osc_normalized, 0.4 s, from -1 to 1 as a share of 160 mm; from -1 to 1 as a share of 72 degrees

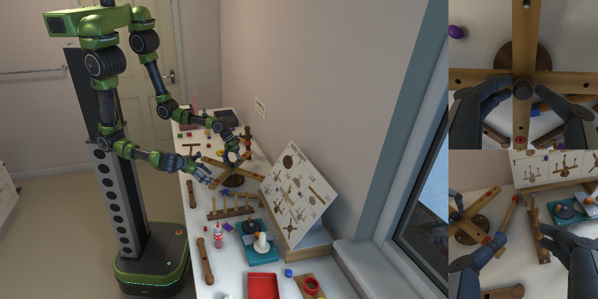R 469 -222 211, 75 16 -64, 21 -98 0, 49, tips 0 -34 146, 12 32 146, -12 32 146. L 556 38 114, 0 0 -100, 87 -49 0, 34, tips 0 26 145, 12 -25 146, -12 -25 146. Base. Camera 665 -1276 996, -10 85 -51, 99 10 -2

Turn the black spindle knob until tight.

[0.000, 0.000, 0.000, 0.000, 0.000, 0.000, 0.22, 0.000, 0.000, 0.000, 0.000, 0.000, 0.000, 0.000, 0.000, 0.000, -0.003, 0.002, 0.003, 0.000, 0.000, -0.013, 0.61, 0.000, -0.033, 0.000, 0.000, 0.037, 0.002, 0.000, 0.036, 0.000, 0.000, 0.000, 0.000]
